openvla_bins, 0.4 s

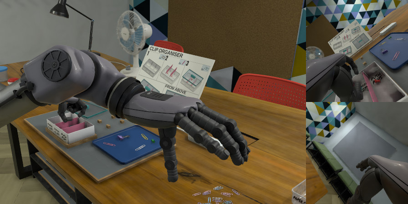R 76 90 466, 45 89 -1, 78 -40 -49, 96, tips 15 -12 123, 26 105 124, 5 106 125, -16 106 122, -40 102 103. L -299 65 1224, 17 85 50, -73 45 -51, 10, tips 15 -29 108, 22 -64 109, 5 -43 74, -11 -40 66, -27 -38 59. Base. Camera 589, 0 -93 -37

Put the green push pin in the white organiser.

128 128 128 128 128 128 255 128 128 128 128 128 128 128 128 128 128 128 128 128 128 128 195 136 116 121 145 145 27 128 128 128 128 128 128 128 128 128 128 128 128 128 128 128 128 128 128
